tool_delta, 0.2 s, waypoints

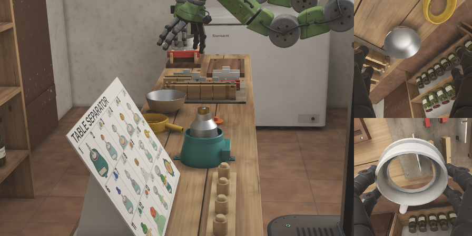R 19 399 2207, 1 100 5, -32 5 -95, 95, tips 19 -58 148, 18 53 147, -18 54 147, -18 -58 146. L 4 346 1787, -33 94 9, -78 -22 -58, 126, tips 18 74 147, 18 -74 146, -18 -74 146, -18 74 146. Base. Camera 594, -1 32 95, 100 3 0

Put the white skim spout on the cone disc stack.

R508520497498501481485t500511501i500479500m500478500r500526500 L500500499t500499500i500500500m500500500r500500500 B500500500
